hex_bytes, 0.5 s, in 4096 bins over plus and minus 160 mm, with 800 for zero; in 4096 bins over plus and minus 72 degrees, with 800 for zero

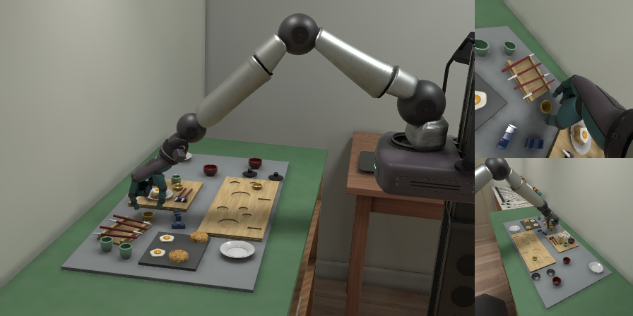R -216 638 1381, 0 100 0, -100 0 -6, 26, tips 14 18 125, 15 75 125, 7 44 74, -10 40 66, -21 39 59. Base. Camera 689, 1 34 94, 100 -3 0

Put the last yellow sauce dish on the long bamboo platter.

8117F68EF800800800B8B800800800800800800800800800800800800800800800800800800
